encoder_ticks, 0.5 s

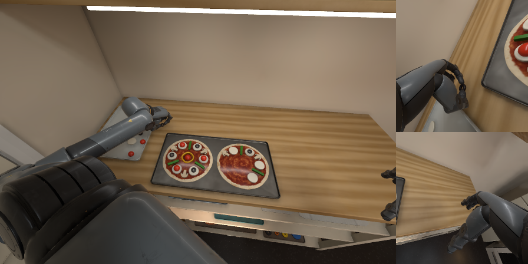R joints 36 85 -20 125 -113 80 -125, 488 -224 1094, 0 0 -100, 99 -12 0, 96, tips 17 -13 122, 29 106 123, 6 107 125, -18 107 121. L joints -31 55 15 118 41 -49 7, 432 527 901, 6 20 -98, -100 3 -5, 7, tips 17 -28 108, 25 -60 109, 6 -44 69, -13 -41 62. Torso joints 697. Base. Head 38 48. Camera 112 49 1451, 53 41 -74, 62 -79 0
2455,3011,1817,3468,760,2962,624,96,17,-13,122,29,106,123,6,107,125,-18,107,121,1695,2677,2217,3388,2516,1492,2124,7,17,-28,108,25,-60,109,6,-44,69,-13,-41,62,697,0,0,2048,2480,2593

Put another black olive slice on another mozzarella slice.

2455,3011,1817,3468,760,2962,623,96,17,-13,122,29,106,124,6,107,125,-18,107,121,1793,2699,2047,3499,2481,1467,2106,5,17,-30,107,25,-58,108,6,-44,69,-13,-41,62,697,0,0,2048,2479,2593
